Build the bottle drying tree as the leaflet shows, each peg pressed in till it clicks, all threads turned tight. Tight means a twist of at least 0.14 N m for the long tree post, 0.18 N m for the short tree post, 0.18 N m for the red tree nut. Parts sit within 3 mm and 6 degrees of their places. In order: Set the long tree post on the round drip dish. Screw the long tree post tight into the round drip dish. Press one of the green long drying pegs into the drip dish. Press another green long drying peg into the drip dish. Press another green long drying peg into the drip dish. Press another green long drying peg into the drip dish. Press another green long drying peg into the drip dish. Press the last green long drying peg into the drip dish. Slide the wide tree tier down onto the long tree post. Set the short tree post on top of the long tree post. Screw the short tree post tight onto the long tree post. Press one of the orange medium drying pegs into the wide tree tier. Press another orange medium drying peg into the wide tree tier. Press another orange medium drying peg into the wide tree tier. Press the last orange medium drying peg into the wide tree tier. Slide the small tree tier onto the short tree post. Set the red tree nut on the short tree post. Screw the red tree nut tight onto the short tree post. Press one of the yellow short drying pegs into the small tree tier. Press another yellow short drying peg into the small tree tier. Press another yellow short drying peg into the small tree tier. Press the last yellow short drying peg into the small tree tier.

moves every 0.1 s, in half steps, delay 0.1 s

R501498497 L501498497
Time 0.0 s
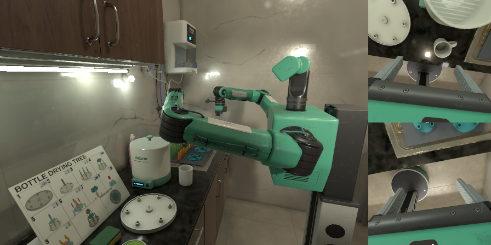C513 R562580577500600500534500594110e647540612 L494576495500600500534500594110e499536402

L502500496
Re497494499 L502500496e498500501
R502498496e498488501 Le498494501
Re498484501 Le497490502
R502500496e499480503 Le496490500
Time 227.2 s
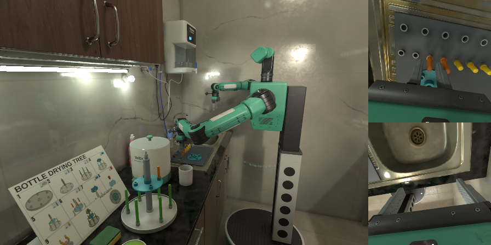C513 R577581722500600500535500594110e669524739 L498636599499600500534500594026e524577508

L501498497501498502473
L501498497
L502498496502500499500
hold
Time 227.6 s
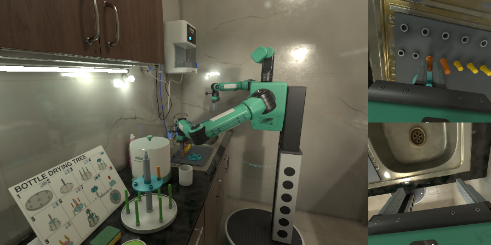C513 R577581722500600500535500594110e669524739 L498636599499600500533500594010e524577508

hold
L502498499
hold
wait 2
L501478497
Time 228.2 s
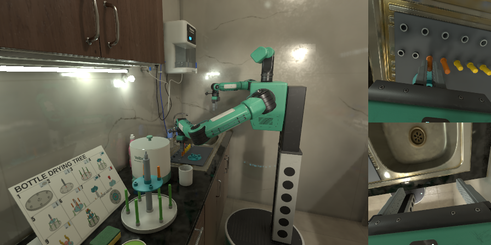C513 R577581722500600500535500594110e669524739 L498636599499600501533500594010e524577508

L501456497500498500500
L502434492
L501420483500496500500
L501410455
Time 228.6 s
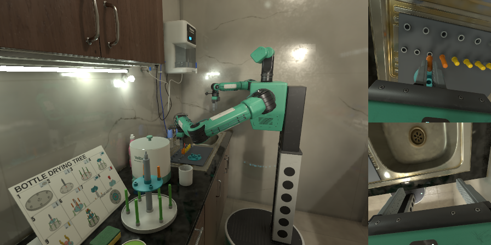C513 R577581722500600500535500594110e669524739 L498626598499600501532500595010e523572506

L502410425500498500500
L504426397500498500500e511460412
L503444380499496498500e521462399
L503456372499496498500
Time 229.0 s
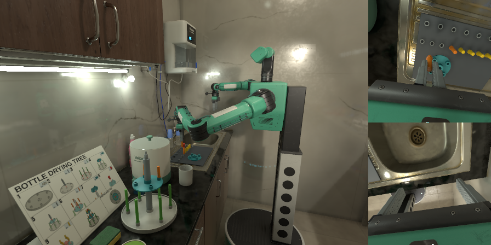C513 R577581722500600500535500594110e669524739 L498609581499600501530500595010e525564487

L503458372
L502458373500498500500
L499458373499496498500
L494458373
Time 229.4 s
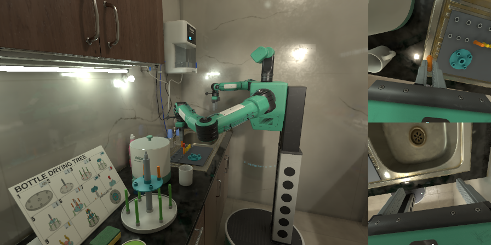C513 R577581722500600500535500594110e669524739 L498600554499600501528499596010e536557465

L488458374500498500500
L482460376500496500500
L476460377e555460440
L468460379e549460450
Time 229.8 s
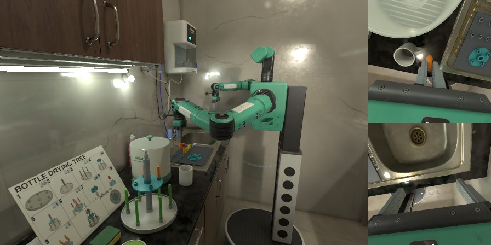C513 R577581722500600500535500594110e669524739 L494591526499600501526499597010e549548448

L462460381498498501500
L456460382498496501500
L452460384500496500500
L445462388500496500500
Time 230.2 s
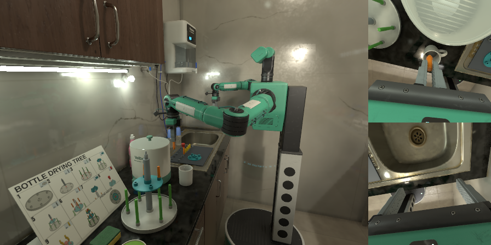C513 R577581722500600500535500594110e669524739 L485582501499600501524499597010e557543441

L442462390
L437462391498498501500
L436464392498496501500
L434464393
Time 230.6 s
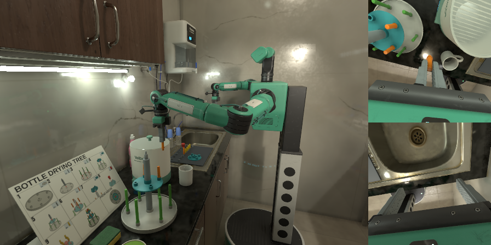C513 R577581722500600500535500594110e669524739 L472575476500600501522499598010e556541442

L435466394497498502500e460490531
L436470392497496502500e452482537
L435484394
L443522408498498501500
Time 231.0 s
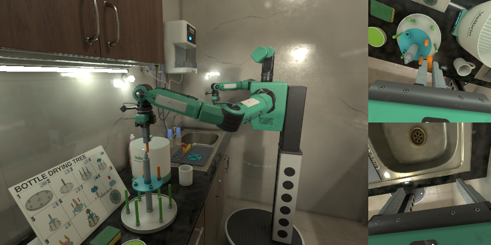C513 R577581722500600500535500594110e669524739 L457568453500600501519499598010e546538449

L454562427498498501500
L471580455497496502500
L489578481
L500566496498498501500
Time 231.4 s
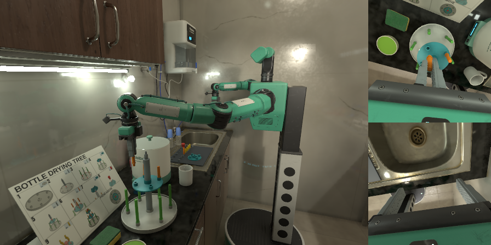C513 R577581722500600500535500594110e669524739 L449581439500600501518499598010e540542455

L503554501498496501500
L502530503
L502508503
hold
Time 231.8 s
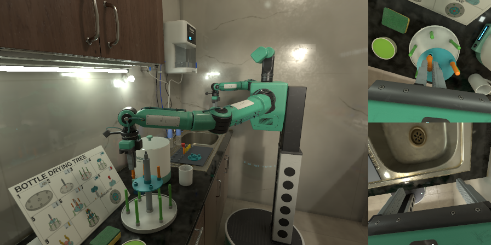C513 R577580722500600500535500594110e669524739 L449591439499600500516500599010e541545455

hold
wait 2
L504498502
L505496504
L505496504
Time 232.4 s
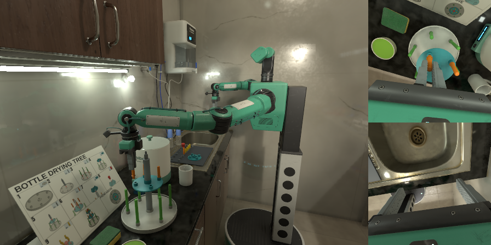C513 R577581722500600500535500594110e669524739 L449591439499600500516500599010e541545455

hold
L503498501
hold
L504504500
L511514498
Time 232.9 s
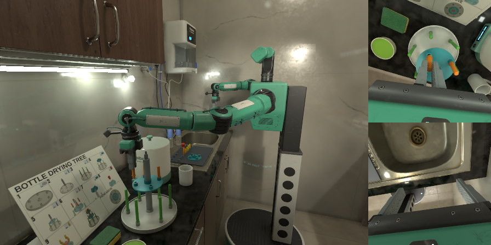C513 R577581722500600500535500594110e669524739 L449591440499600500516500599010e542545454

L512520497
L509520499
L505518501
L503514501
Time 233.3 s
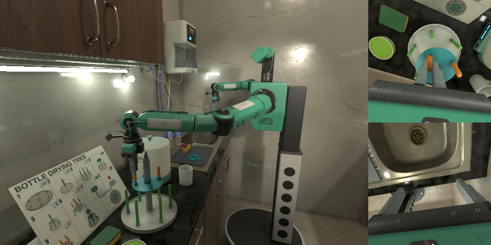C513 R577580722500600500535500594110e669524739 L450596439499600500516500599010e543547453

L503512501
hold
hold
L503502501502500499500
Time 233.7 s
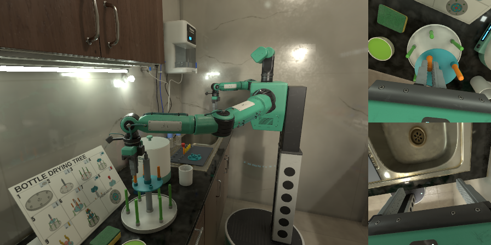C513 R577581722500600500535500594110e669524739 L450597439499600500516501599010e543547453

hold
hold
L503512501
L503522501
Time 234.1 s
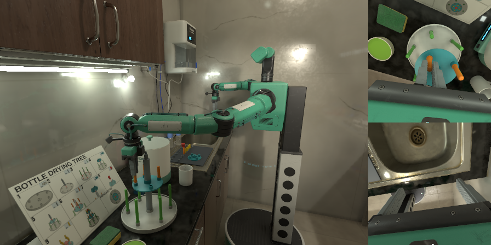C513 R577581722500600500535500594110e669524739 L450598439499600500516500599010e543548453

L503526501
L503528501
L503528501
hold
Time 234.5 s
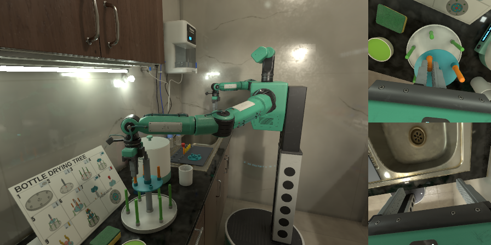C513 R577581722500600500535500594110e668524739 L450599439498600500516500599010e543548453

L502518499
L502510499
L503502501e498492501
L504494500
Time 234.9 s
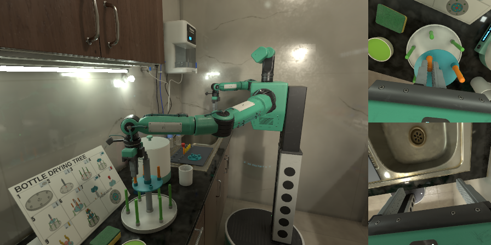C513 R577581722500600500535500594110e668524739 L450599439499600500516500599010e543548453

L504492500
hold
hold
hold
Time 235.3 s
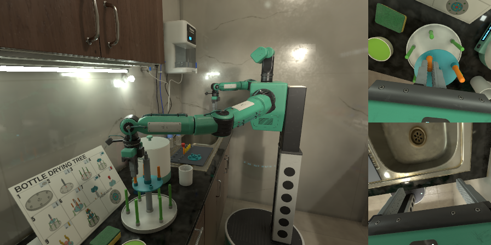C513 R577580722500600500535500594110e669525739 L450599439500600500516500599010e543547453

L504496502
hold
hold
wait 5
L503496501500500500513
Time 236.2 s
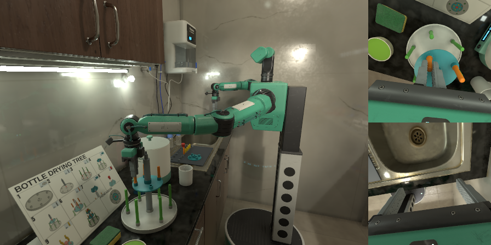C513 R577580722500600500535500594110e669525739 L450599439499600500516500599010e544547453

hold
hold
hold
L503494501
L503476501500502500500
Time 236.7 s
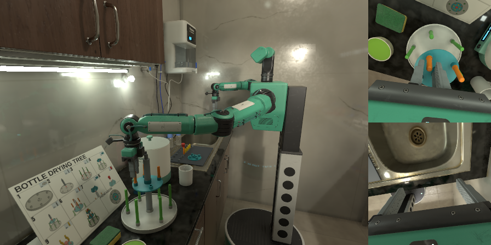C513 R577581722500600500535500594110e669524739 L450599439499600500516500599023e543547453

L504454502
L505432504501504502500
L508418514500504500503
L516408542
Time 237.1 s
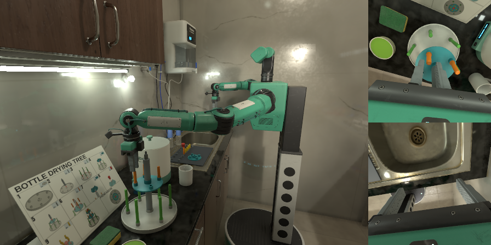C513 R577581722500600500535500594110e669524739 L450588440499600501518500598023e543543452

L524412576500502500500
L533444603500504500500
L539478621e519504484
L540502630500502500500e514508489
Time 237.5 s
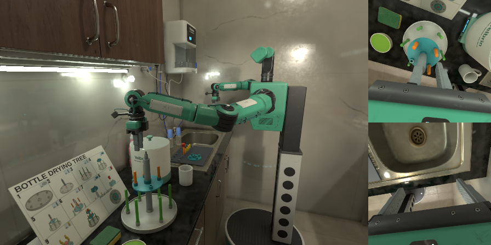C513 R577581722500600500535500594110e669524739 L456573457499600500520500598026e548541448

L541512632502504499500e503510498
L542514633
L542514633502502499500
L541514632502502499500
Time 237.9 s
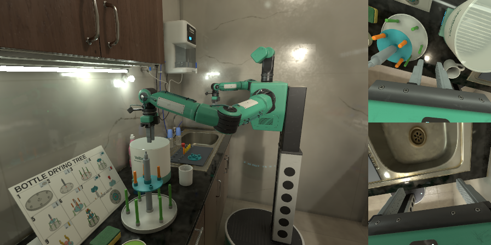C513 R577581722500600500535500594110e669525739 L464575485499600500522501598026e548544448

L541514632502504499500
L541514632e464516538
L541514632502504499500e463514540
L542512629e456516552
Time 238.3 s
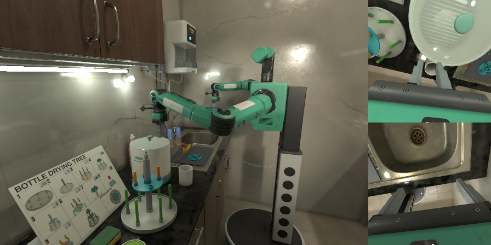C513 R577581722500600500535500594110e669525739 L473578514499600500524500597026e541547455

L542512629e455516557
L542512629500502500500
L539512628500504500500
L539512628502504499500e452500575
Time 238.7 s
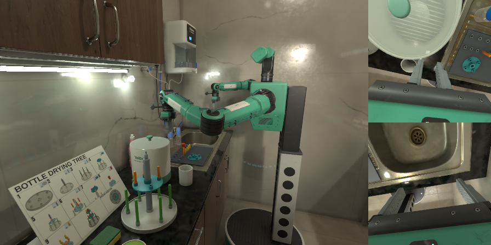C513 R577581722500600500535500594110e669524739 L481581542499600500526501597026e531551469

L540512627502504499500e453494581
L542510626e457506588
L540516627501502502500e459496592
L538526624501504502500e463490594
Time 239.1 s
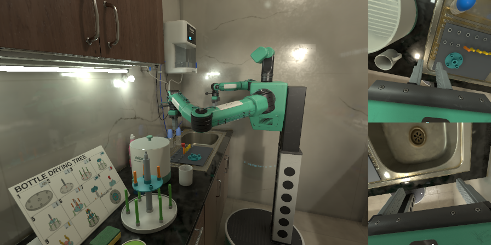C513 R577581722500600500535500594110e669524739 L490584570499600500528500596026e522550487

L537536618e471508596
L535556610502502499500e481528593
L529580597502502499500e490542585
L524600576502504499500e499550568
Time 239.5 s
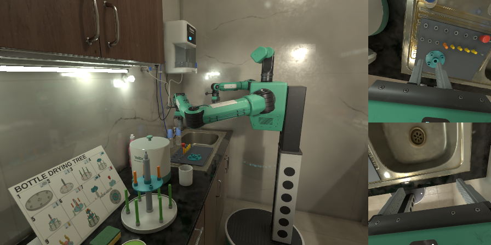C513 R577581723500600500535500594110e669524739 L498595596499600500530500595026e517554507

L518612554e506556553
L512612532501502502500e510554533
L506604515501504502500e514554520
L504578502e515548510
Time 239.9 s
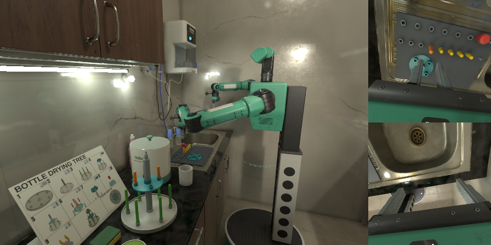C513 R577581722500600500535500594110e669524739 L501618607499600500532501595026e519566515

L503550498e512536505
L501522497501502502500
hold
hold
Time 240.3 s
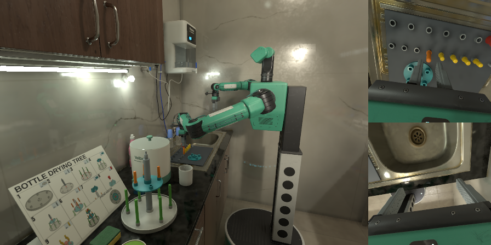C513 R577581722500600500535500594110e669524739 L501628608499600500534500594026e521570515

hold
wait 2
L500498496
L500498493
hold
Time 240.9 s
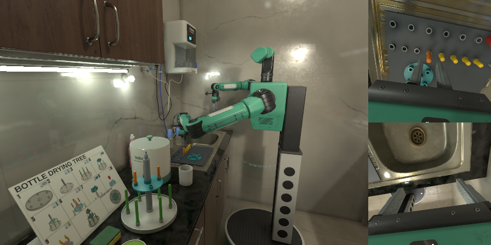C513 R577581722500600500535500594110e669524739 L501628607499600500534500594026e521570515

hold
L501500497
hold
L501506497
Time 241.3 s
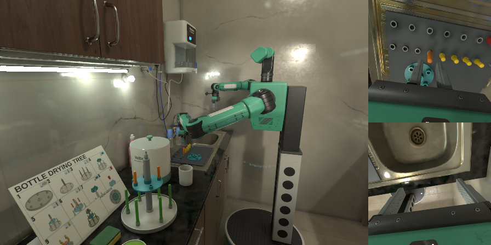C513 R577581722500600500535500594110e669524739 L501628607499600500534500594026e521570515

L502520499
L502534499
L502538499
L501530497
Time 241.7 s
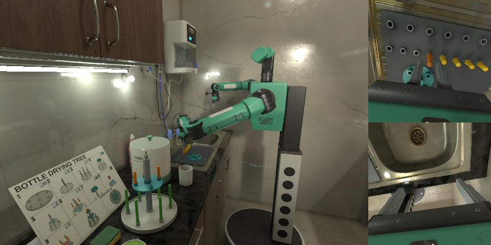C513 R577581722500600500535500594110e669524739 L501634607499600500534500594026e522573516

L501514497
hold
L501498497502500499500
L501498497502500499473
